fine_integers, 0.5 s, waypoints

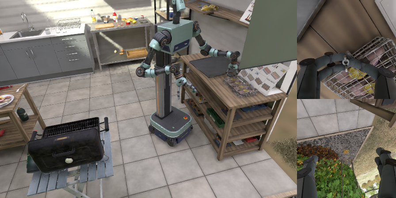R 428 -298 961, 57 0 -82, 46 83 32, 126, tips 0 -75 146, 12 74 147, -12 74 147. L 473 416 844, 0 0 -100, 96 27 0, 6, tips 0 13 129, 12 -11 131, -12 -8 130. Base. Camera 1194 -1398 1870, -61 54 -58, 69 72 -6
42848,-29834,96114,7458,24358,2371,12610,0,-7494,14556,1152,7370,14671,-1151,7370,14671,47350,41638,84372,-18908,-25074,-27,574,0,1334,12932,1152,-1112,13120,-1152,-787,13040,0,0,0

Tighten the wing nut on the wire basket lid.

42884,-29827,96100,7454,24355,2361,12610,0,-7487,14560,1151,7360,14675,-1151,7360,14675,47459,41682,84397,-15001,-27578,-21,3115,0,2654,12990,1151,-2633,13032,-1151,-2613,12971,7,-6,0
